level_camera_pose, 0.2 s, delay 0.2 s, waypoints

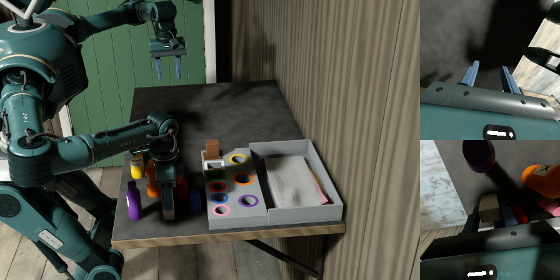R -128 734 983, 0 100 1, -11 -1 99, 43. L -151 603 1475, 0 100 0, -99 0 -15, 49. Base. Camera 1608, -2 50 87, 100 3 0
R468684496500600501489499599043 L462651619500600500401500485049 B500500500

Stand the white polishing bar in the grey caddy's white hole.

R468683496500600500488500599037 L462651619502600500401502485049
